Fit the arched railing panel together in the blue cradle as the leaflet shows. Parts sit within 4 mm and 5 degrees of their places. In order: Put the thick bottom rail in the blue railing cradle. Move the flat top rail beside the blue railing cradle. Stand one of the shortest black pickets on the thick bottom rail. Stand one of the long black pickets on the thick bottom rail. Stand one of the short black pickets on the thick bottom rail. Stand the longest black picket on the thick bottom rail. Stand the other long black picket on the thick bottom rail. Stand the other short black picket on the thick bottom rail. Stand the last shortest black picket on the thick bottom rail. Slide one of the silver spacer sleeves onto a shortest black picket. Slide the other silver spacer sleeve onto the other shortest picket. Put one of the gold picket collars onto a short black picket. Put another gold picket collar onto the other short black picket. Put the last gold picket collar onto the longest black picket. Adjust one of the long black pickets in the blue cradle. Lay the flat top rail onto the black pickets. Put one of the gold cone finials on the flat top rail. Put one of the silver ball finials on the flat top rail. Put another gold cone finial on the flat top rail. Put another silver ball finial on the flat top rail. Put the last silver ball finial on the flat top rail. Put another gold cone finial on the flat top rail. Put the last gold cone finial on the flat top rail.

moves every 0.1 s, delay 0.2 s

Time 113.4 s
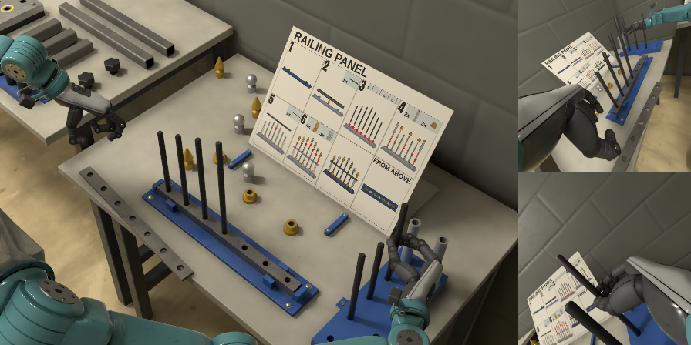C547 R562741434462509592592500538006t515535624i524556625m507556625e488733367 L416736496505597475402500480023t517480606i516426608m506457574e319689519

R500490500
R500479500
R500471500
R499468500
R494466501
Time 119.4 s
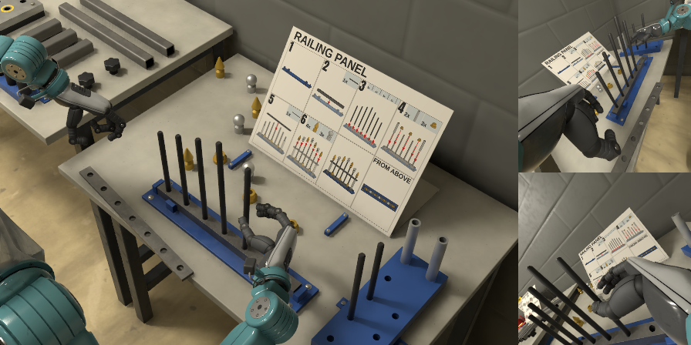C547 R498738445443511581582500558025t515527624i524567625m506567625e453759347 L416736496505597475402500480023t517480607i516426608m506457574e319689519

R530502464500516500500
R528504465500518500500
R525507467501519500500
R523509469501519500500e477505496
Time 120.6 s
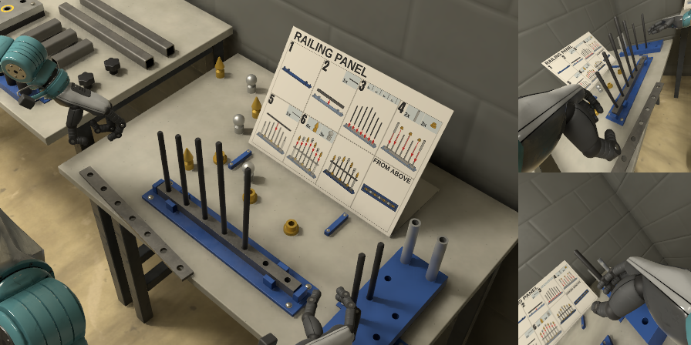C547 R530747407507509599600500493025t515527624i524567625m506567625e436761339 L416736496505597475402500480023t517480607i516426608m506457574e319689519

R512503502500506500500e503503509
R508501512500503500500e507501506
R506500519e508502510
R505500521
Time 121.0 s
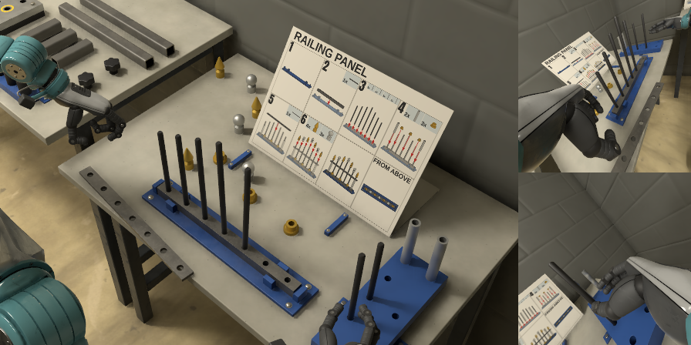C547 R539749404523509597597500477025t515527624i524567625m506567625e437763344 L416736496505597475402500480023t517480607i516426608m506457574e319689519

R504500519e507501511
R502500512
hold
hold
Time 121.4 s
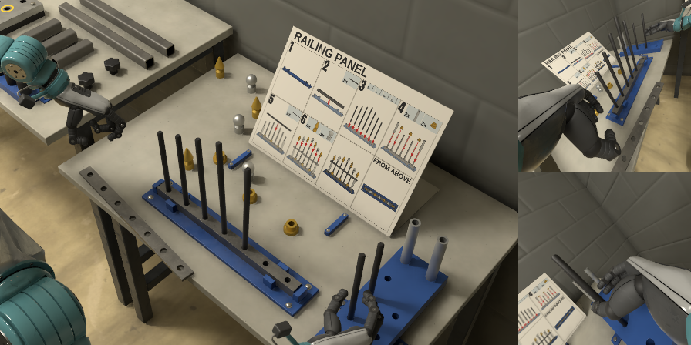C547 R541749411523509597597500476025t515527624i524567625m506567625e439763348 L416736496505597475402500480023t517480607i516426608m506457574e319689519

hold
Rt500504500i500496500m500495500
hold
Rt500504500i500495500m500495500
Rt500504500i500495500m500495500
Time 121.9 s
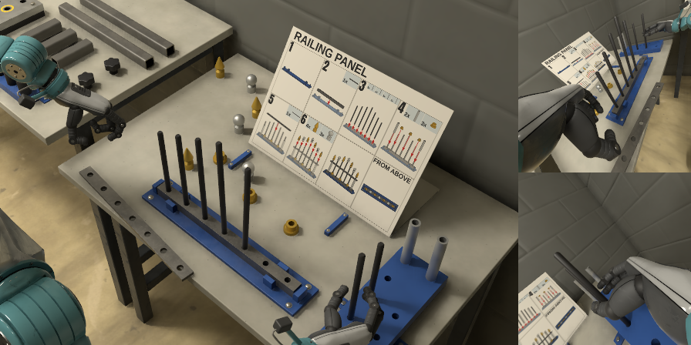C547 R541749412524509597597500476021t515529624i524565625m506564625e439763348 L416736496505597475402500480023t517480607i516426608m506457574e319689519

Ri500495500m500495500
Rt500504500i500495500m500495500
Rt500504500i500495500m500495500
Rt500499500i500495500m500500499
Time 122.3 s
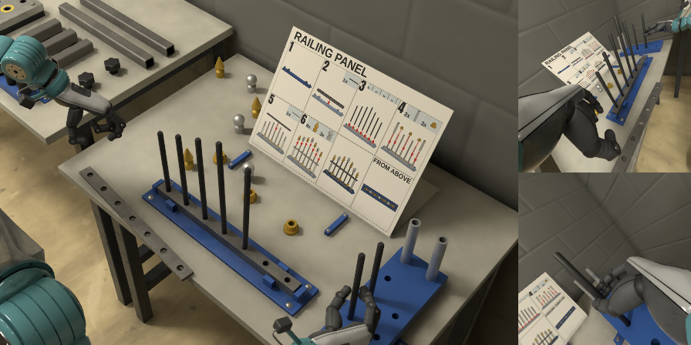C547 R541749412524509597597500476012t515533624i524559625m506559625e439763348 L416736496505597475402500480023t517480606i516426608m506457574e319689519

Rt501505498i500498499m500497498
Rt501515495i499495497m499494496
Rt502524492i498492496m499490496
Rt502524491i497490496m499489495
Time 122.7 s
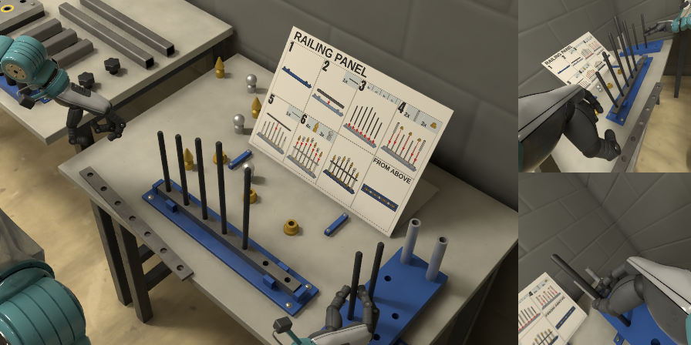C547 R541749412524509597597500476009t515533624i524556626m507557625e439763348 L416736496505597475402500480023t517480607i516426608m506457574e319689519

Rt503522491
Ri498489496
hold
hold
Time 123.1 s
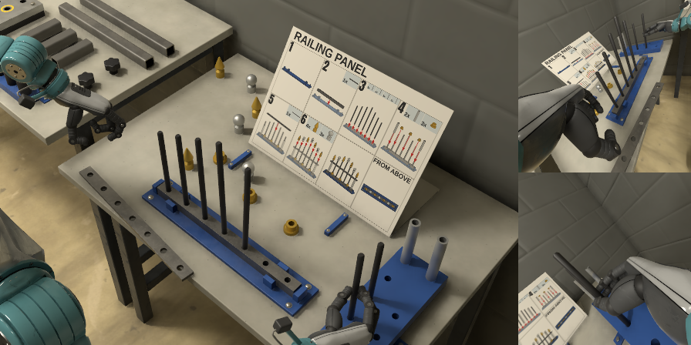C547 R541749412524509597597500476006t515535624i523557625m506557625e439763348 L416736496505597475402500480023t517480606i516426608m506457574e319689519

R500490500
R500479500
R500471500
R499470500
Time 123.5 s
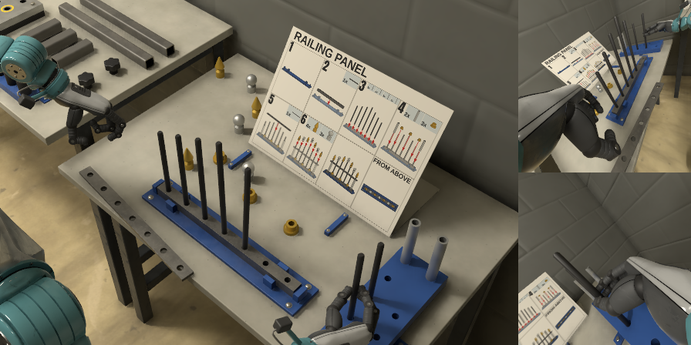C547 R541747412524509597597500476006t515535624i524556625m506557625e440763349 L417736496505597475402500480023t517480607i516426608m506457574e319689519

R496474503500499499500
R491480509500498499500e504499499
R480487518500495500500e499499493
R469492527500491500500
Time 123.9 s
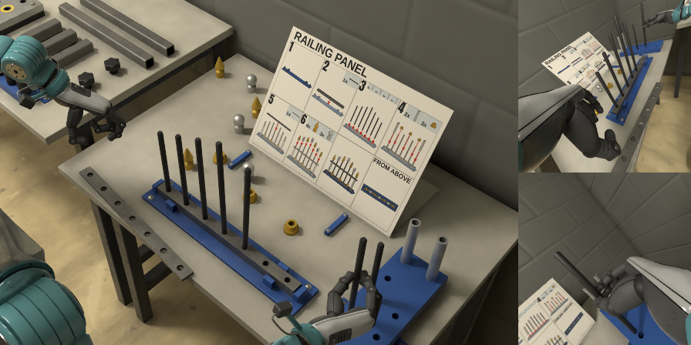C547 R540736413523509597597500477006t515535624i524556625m506557625e442763352 L416736496505597475402500480023t517480607i516426608m506457574e319689519

R462496532501487500500
R459499534501485500500
R458501534500484500500
R458502533500484500500
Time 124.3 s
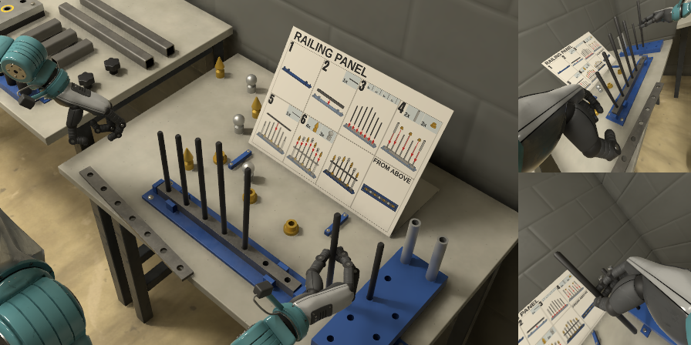C547 R526733424509509599600500491006t515535624i524556625m506557625e439763350 L416736496505597475402500480023t517480607i516426608m506457574e319689519

R459505531500486500500
R463506528500488500500
R473508520500492500500e498499494
R484510511500495500500e503497487
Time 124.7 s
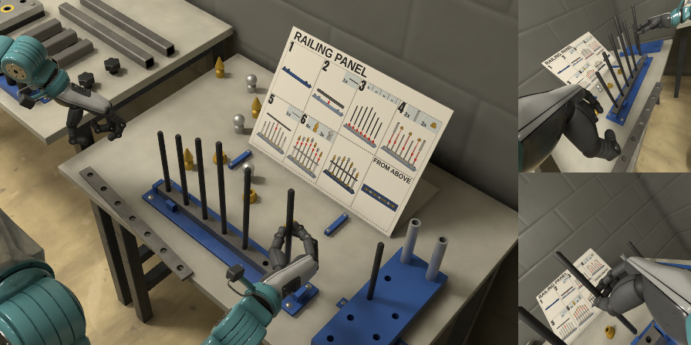C547 R510734437490509599600500510006t515535624i524556625m506557625e437764349 L416736496505597475402500480023t517480607i516426608m506457574e319689519

R494508504e504497489
hold
R500500500
Rt502521492m499488494
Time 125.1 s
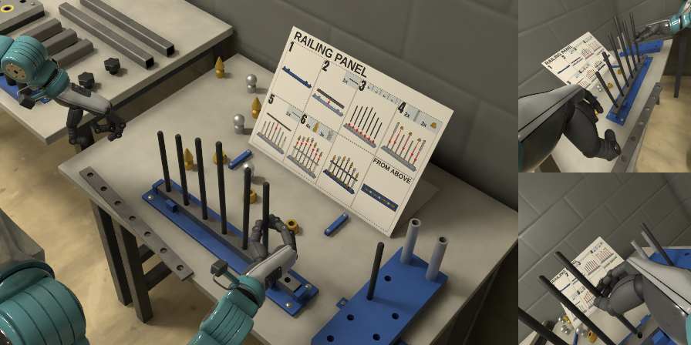C547 R502738443482509598598500518006t515535624i524556625m506557625e437763346 L417736496505597475402500480023t517480607i516426608m506457574e319689519

hold
R500500500499500500500
R500502500498500499500
R501505500498500499500
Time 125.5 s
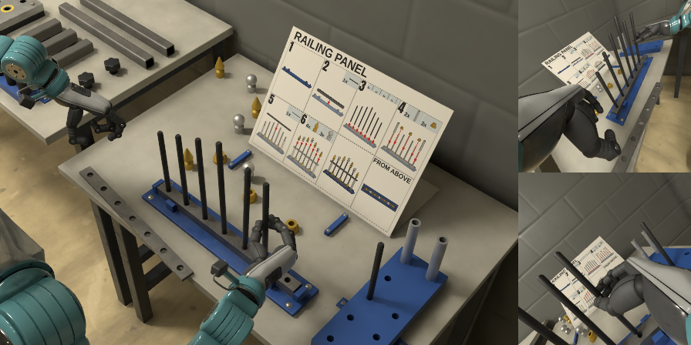C547 R502738443482509598598500518006t515535624i524556625m506556625e437763346 L416736496505597475402500480023t517480607i516426608m506457574e319689519

R501510500
R500509500
R499505500
hold
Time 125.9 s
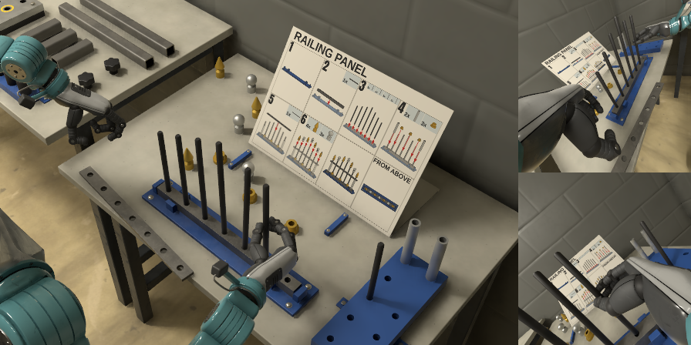C547 R502740443482511598598500518006t515535624i524556625m506556625e437763345 L416736496505597475402500480023t517480607i516426608m506457574e319689519

hold
hold
R501505500
R501511500500500501500
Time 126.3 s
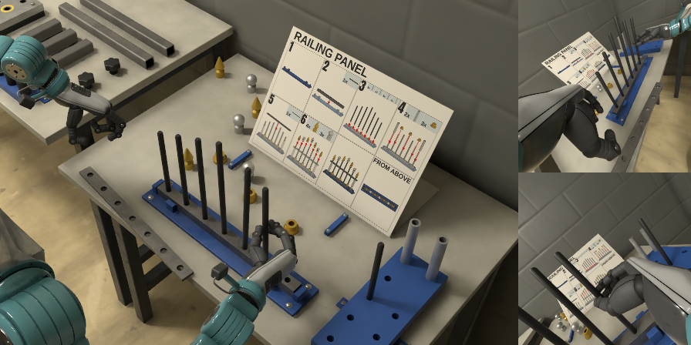C547 R502742443482511598598500518006t515535624i524556625m506556625e437763345 L416736496505597475402500480023t517480607i516426608m506457574e319689519

R500513500
R500511500
hold
R500502499
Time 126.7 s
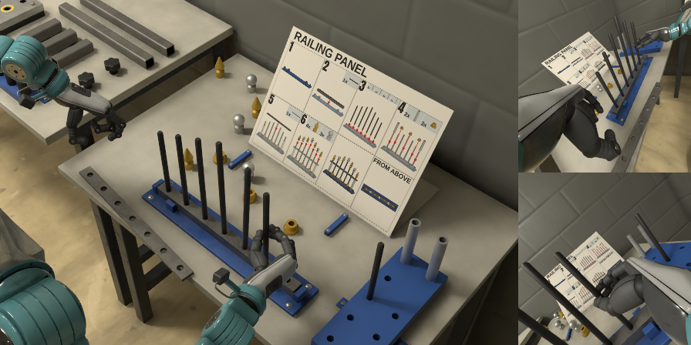C547 R502746443482511598598501518006t515535624i524556625m506556625e437762343 L416736496505597475402500480023t517480607i516426608m506457574e319689519

hold
hold
hold
R500501501500498500500t501511497i499494498m500494498
R500501501500497500500t499500500i500499500m500499500
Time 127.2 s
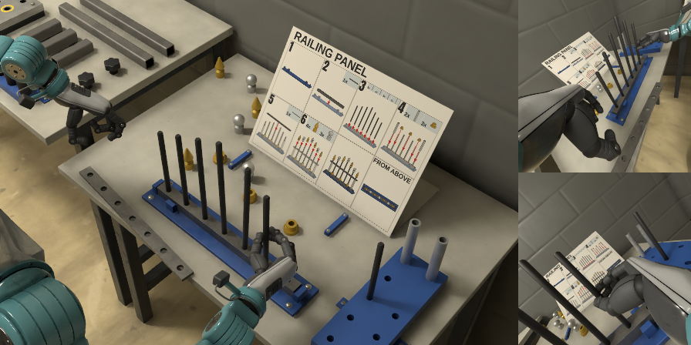C547 R502747442482511598598500518006t515535624i524556625m506556625e437762343 L416736496505597475402500480023t517480607i516426608m506457574e319689519

Rt500499500i500501500m500501500
Rt500499500i500502500m500502500
R500500500t500499500i500502500m500502500
Rt500498500i500503500m500503500
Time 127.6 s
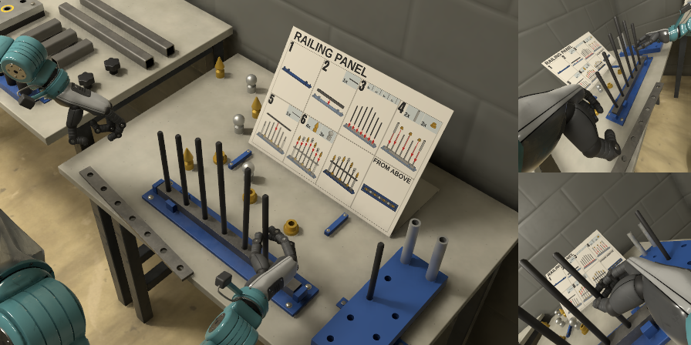C547 R502747443480511597598500520011t515533624i524558626m506558625e439761341 L416736496505597475402500480023t517480607i516426608m506457574e319689519

Rt500494500i500508500m500507500
Rt500495500
Rt500497500
hold
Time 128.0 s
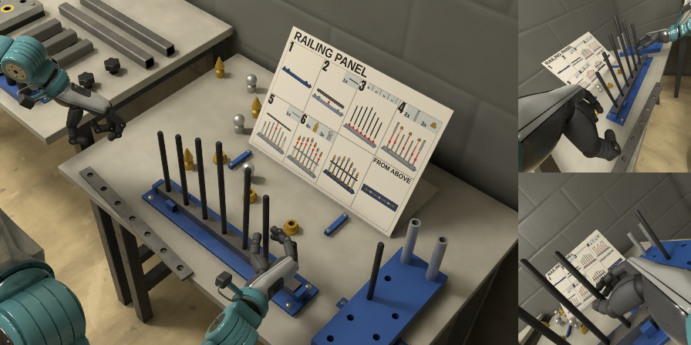C547 R502747443480511597598501520022t515528624i524565625m506564625e439761341 L416736496505597475402500480023t517480607i516426608m506457574e319689519

R500499500
Rm501501500
hold
hold
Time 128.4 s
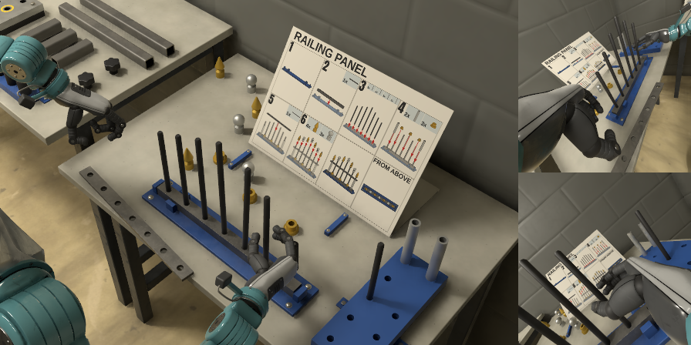C547 R502747443480511597598501520024t515527624i524566626m506566625e439761341 L416736496505597475402500480023t517480607i516426608m506457574e319689519

R501500494
R502500486
R504500479
R506500476
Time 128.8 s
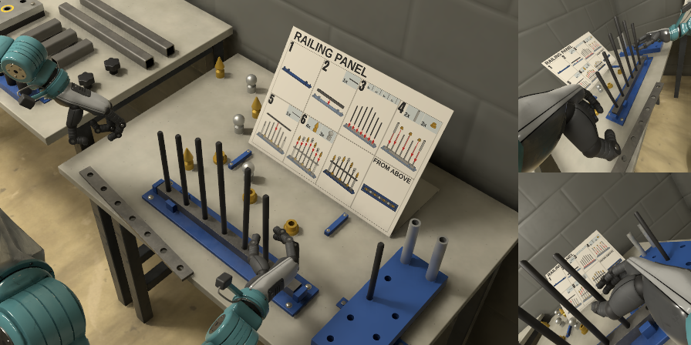C547 R503747440480511597598501520025t515527624i524566626m507566625e439760338 L416736496505597475402500480023t517480607i516426608m506457574e319689519

R510501475500501500500
R517502473500503500500
R527504472500507500500
R537506472501511500500
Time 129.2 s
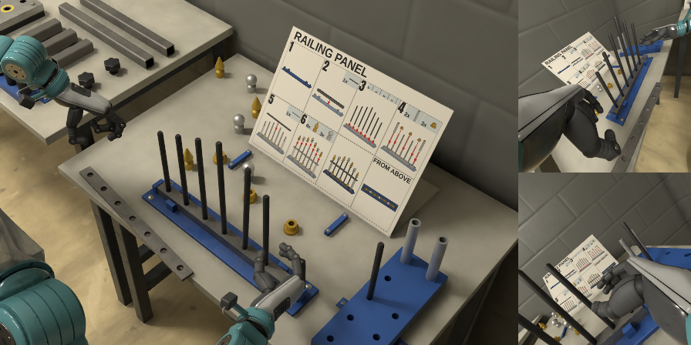C547 R507747429482511598598501519025t515527624i524566626m507566625e441755328 L416736496505597475402500480023t517480607i516426608m506457574e319689519

R542508474501514500500
R544508476501516500500
R545508479501517500500
R546508481501516500500
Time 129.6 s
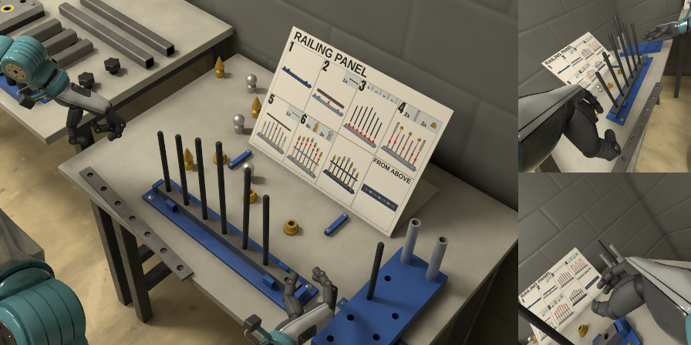C547 R524750418500510600600500500025t515527624i524566626m507566625e442755328 L416736496505597475402500480023t517480607i516426608m506457574e319689519

R545506487500514500500
R541504493500511500500
R531503501500508500500
R520502508500505500500
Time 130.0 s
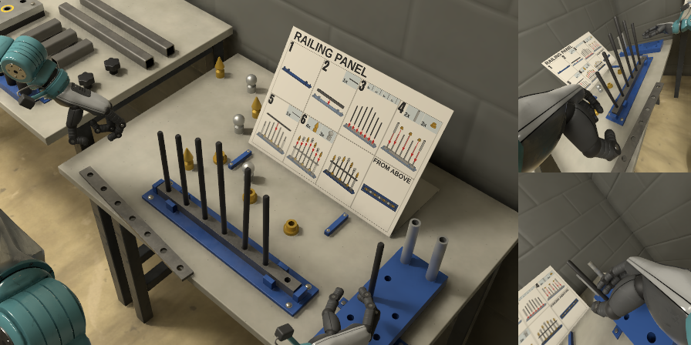C547 R543752412519509598598500481025t515527624i524566626m507566625e447758337 L416736496505597475402500479023t517480607i516426608m506457574e319689519

R512501516
R507500521
R505500521
R504500518
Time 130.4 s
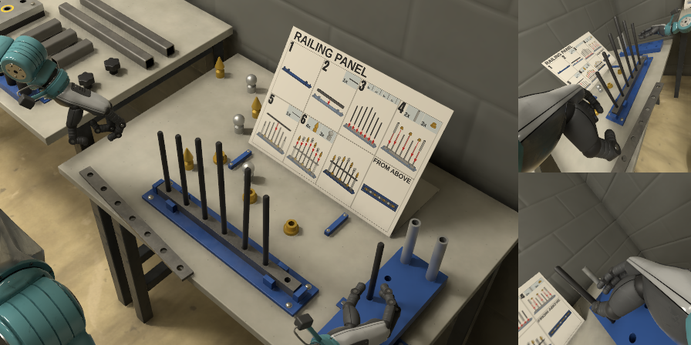C547 R550752418523509597597500477025t515527624i524566626m507566625e451760347 L416736496505597475402500480023t517480607i516426608m506457574e319689519

R502500511
hold
hold
hold
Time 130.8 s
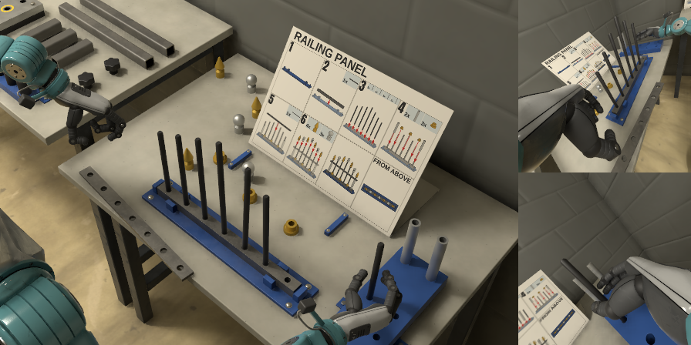C547 R551753423523509597597500477025t515527624i524566626m507566625e452761352 L416736496505597475402500480023t517480607i516426608m506457574e319689519

hold
Rt500503500i499496500m500497500
Rt500505500i499494500m500494500
Rt500505500i500494500
Rt500505500i500494500m500494500
Rt500504500i500494500m500494500
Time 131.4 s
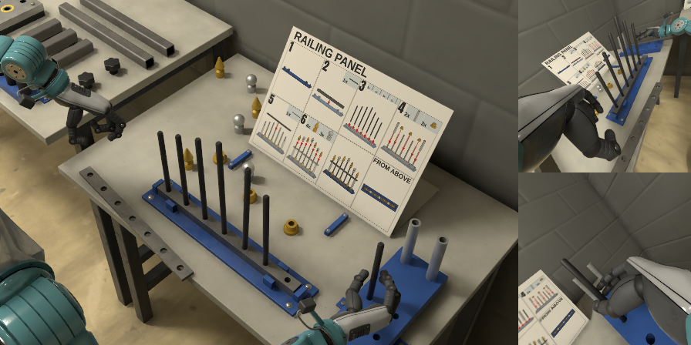C547 R551753423523509597597500477015t515531624i524561626m507562626e451761352 L416736496505597475402500480023t517480607i516426608m506457574e319689519

Rt500504500i500494500m500494500
Rt500501499i500498499m500499499
Rt501510497i499496498m499496498
Rt502519493i498492496m499492495
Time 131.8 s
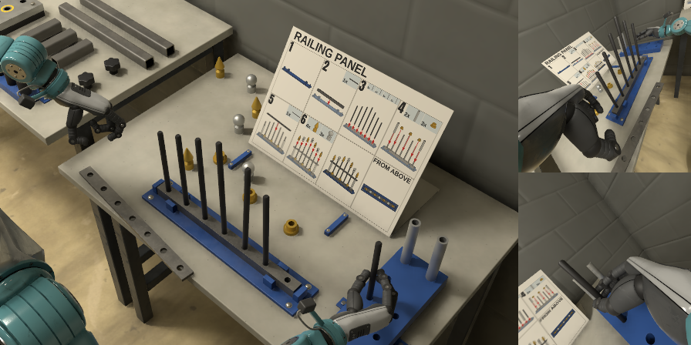C547 R551753423523509597597500477009t515533625i524556626m507557626e451761352 L416736496505597475402500480023t517480607i516426608m506457574e319689519

Rt503524491i498489496m499489495
hold
hold
R500489501
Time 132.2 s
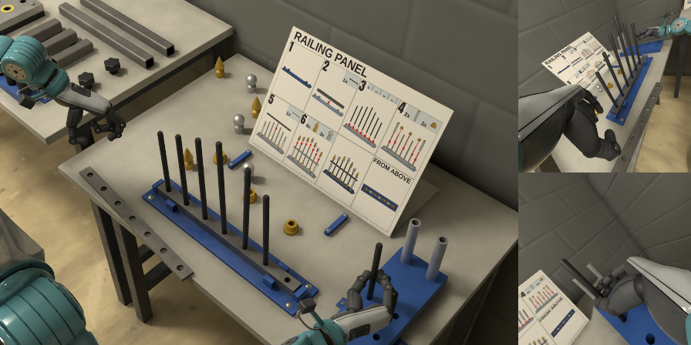C547 R551753423523509597597500477006t515535624i524556625m507557625e451761352 L416736496505597475402500480023t517480606i516426608m506457574e319689519

R500479500
R500471500
R499471500
R497475502
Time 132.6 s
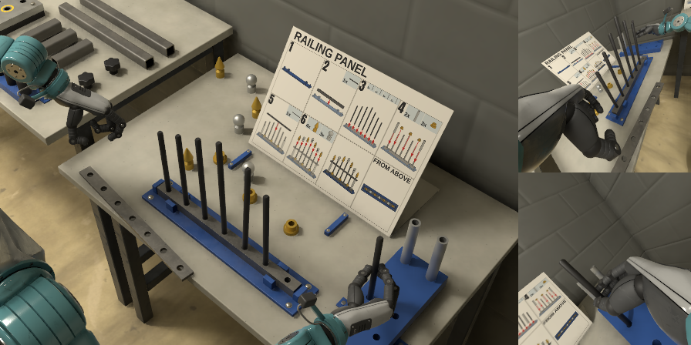C547 R551746423523509597597500477006t515535624i525556625m507557625e452761355 L416736496505597475402500480023t517480606i516426608m506457574e319689519

R491482503500499500500
R480487507500498499500
R469490510500496499500e484505498
R460493512501494500500e482505487
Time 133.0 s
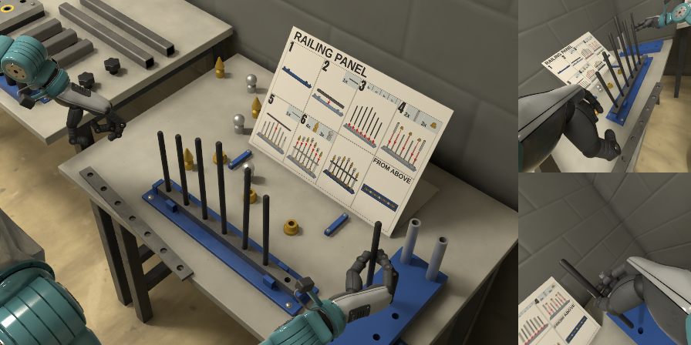C547 R548738424523509597597500477006t515535624i525556625m507557625e452761358 L417736496505597475402500480023t517480607i516426608m506457574e319689519

R456495511500492500500
R454499510500491500500
R454502509500491500500e480499475
R457506508500492500500e482498474
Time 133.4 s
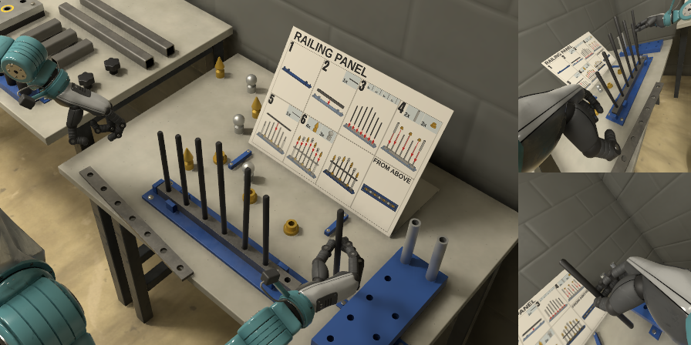C547 R529735429513509599599500487006t515535624i525556625m507557625e441764353 L417736496505597475402500480023t517480607i516426608m506457574e319689519

R464509507501493500500e482498481
R476512506e485499489
R486511504500498500500e491499492
R494508501i497489495m499489494e497499495
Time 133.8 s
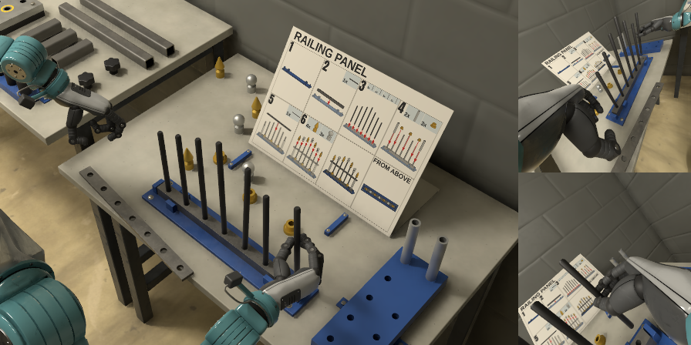C547 R515738432504508600600500496006t515535624i525556625m507557625e435763346 L416736496505597475402500480023t517480607i516426608m506457574e319689519

R498503500500499500500e500499497
Re501500499
hold
hold
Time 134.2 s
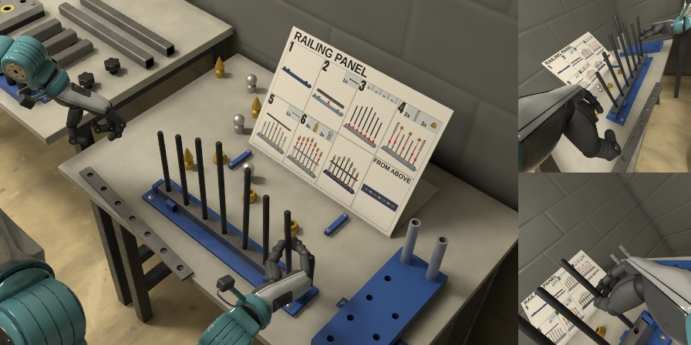C547 R512741433503509600600500497006t515535624i524555625m507557625e432763344 L416736496505597475402500480023t517480606i516426608m506457574e319689519

R501501500499500501500
R501503500498500502500
R502504500497500503500
R501503500498500503500
hold
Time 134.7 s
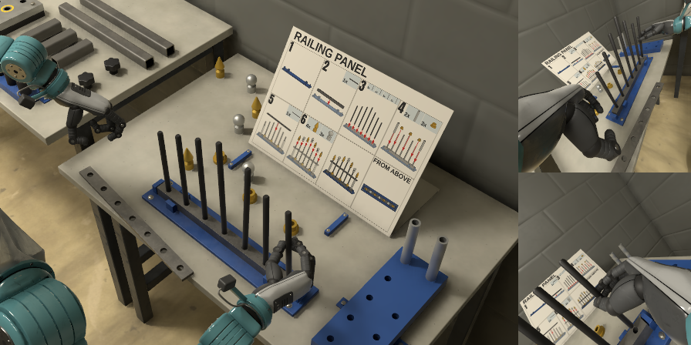C547 R512742433503511599600502497006t515535624i524555625m507557625e433763345 L416736496505597475402500480023t517480607i516426608m506457574e319689519

R500500500
R501500500499500500500
hold
R500500500
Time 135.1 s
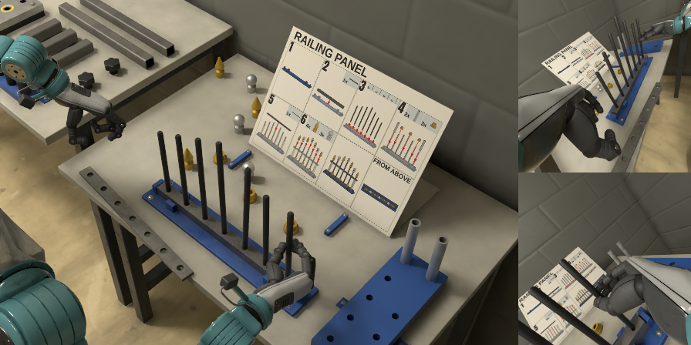C547 R513743433502512599600504497006t515535624i524555625m507557625e433764345 L416736496505597475402500480023t517480607i516426608m506457574e319689519

hold
R499501501t504523491i497490496e501499497
R500503501e502498495
R500506500
R500506500
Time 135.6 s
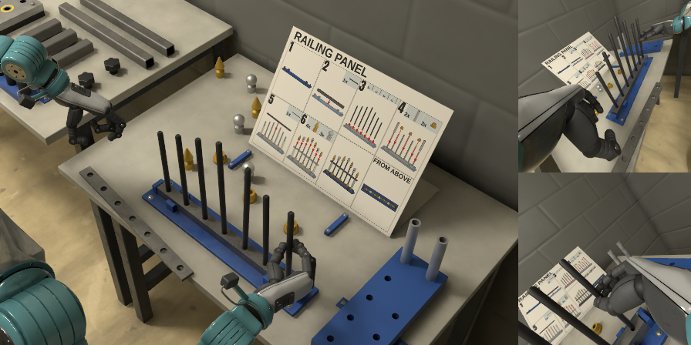C547 R513743433502513599600504497006t515535624i523556625m507556625e434763344 L416736496505597475402500480023t517480607i516426608m506457574e319689519

hold
R500504500499500501500
hold
hold
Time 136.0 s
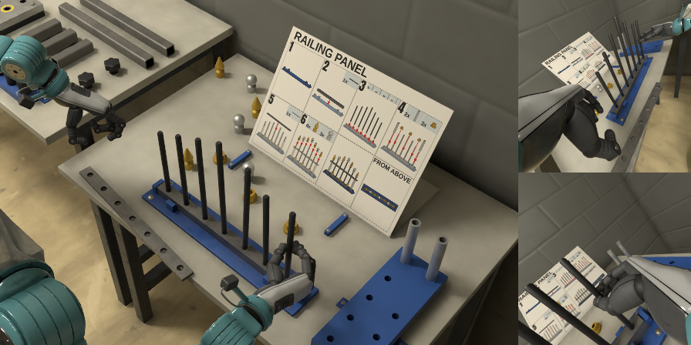C547 R513744433502512599600504497006t516535624i523556625m508557625e433763344 L416736496505597475402500480023t517480607i516426608m506457574e319689519

R500499500
R500495500
R500494500
hold
hold
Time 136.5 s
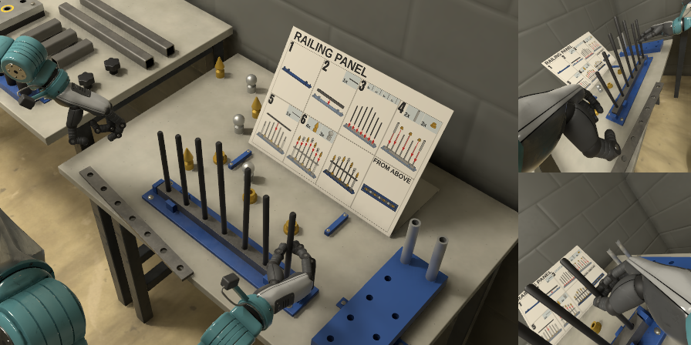C547 R513743433502513599600505497006t516535624i523556625m507556625e434763344 L417736496505597475402500480023t517480606i516426608m506457574e319689519

hold
R499501500501500497500
R499502499501500495500
R499505499501500496500
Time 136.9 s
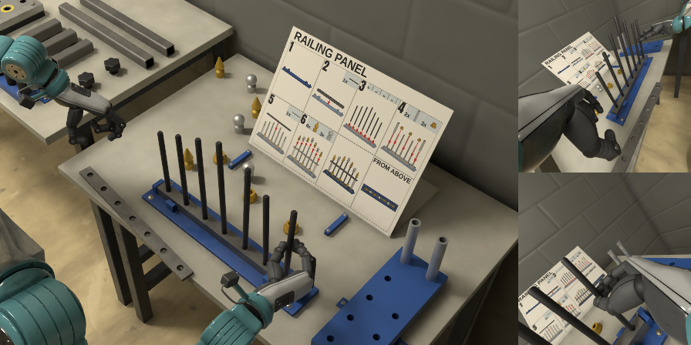C547 R513743433502513599600505497006t516535624i523556625m507557625e434763344 L416736496505597475402500480023t517480607i516426608m506457574e319689519

R500506499
R500505500
hold
hold
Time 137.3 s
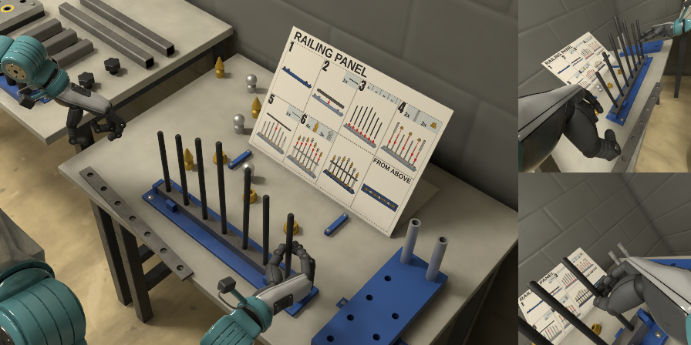C547 R513745433503512599600500497006t516535624i523556625m507557625e433763342 L416736496505597475402500480023t517480606i516426608m506457574e319689519

Rt502522491i499489496
hold
R500502500
R500508500500500499500
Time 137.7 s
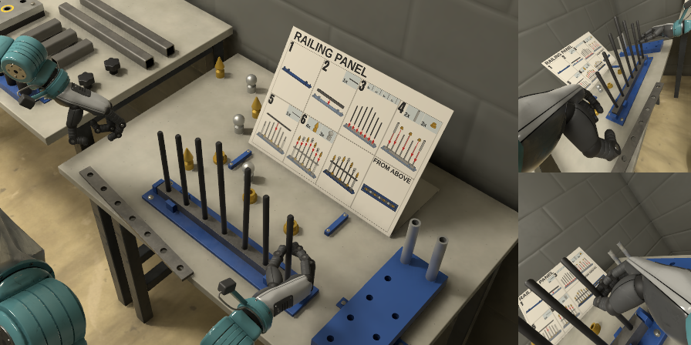C547 R512745433503512599600500497006t516535624i524556625m507557625e433763342 L416736496505597475402500480023t517480606i516426608m506457574e319689519

R500512500
R500512500
R500509500
hold
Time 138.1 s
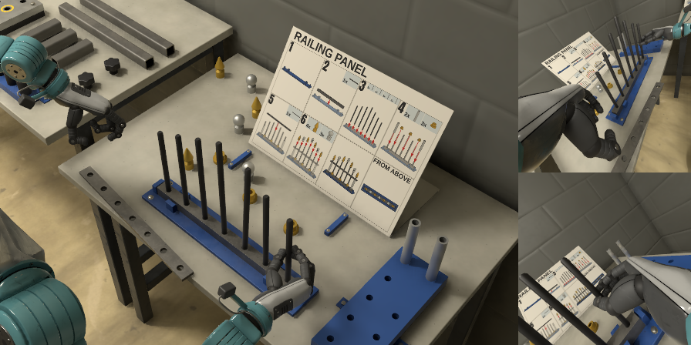C547 R513749433503512599600499497006t516535624i524556625m507557625e433762340 L416736496505597475402500480023t517480607i516426608m506457574e319689519

hold
hold
R500500499500499500500t501511496i499495498m499495497
R501500499500497500500t500499500i500499500m500499500
Ri500501500m500501500
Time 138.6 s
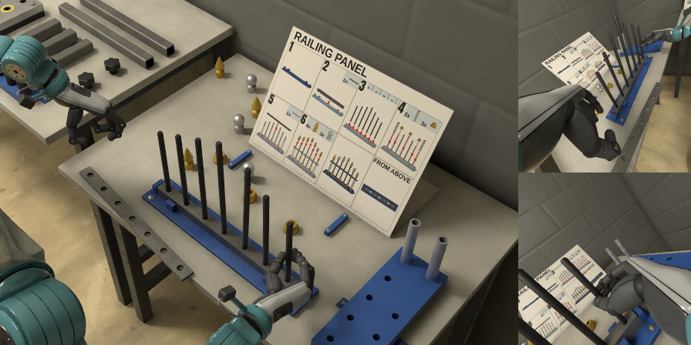C547 R512750433503512599600499497006t516535624i524556625m507557625e433762340 L416736496505597475402500480023t517480607i516426608m506457574e319689519

R500500500t500499500i500502500m500502500
Rt500499500i500503500m500502500
Rt500498500i500503500m500503500
Rt500493500i500508500m500507500
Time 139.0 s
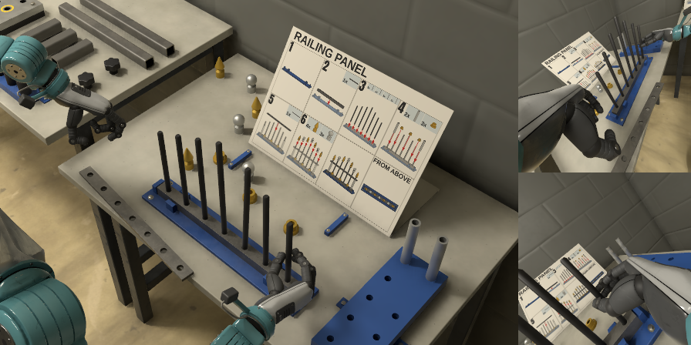C547 R512750433500512599600499500011t516533624i525558626m507559625e435761338 L416736496505597475402500480023t517480607i516426608m506457574e319689519

Rt500495500
Ri499505500m499505500
R500500499
R500500493t500495500i500505500m499505500
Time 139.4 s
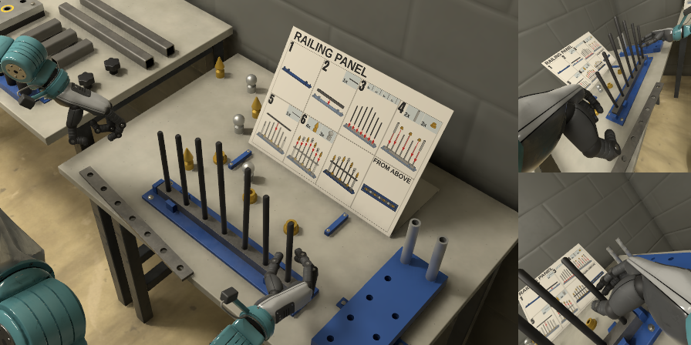C547 R512750433500512599600499500023t515527624i524566626m507565625e435761338 L416736496505597475402500480023t517480607i516426608m506457574e319689519

R500500486i500504500
R500500480
R500500478t500499500
R504498482498500500500
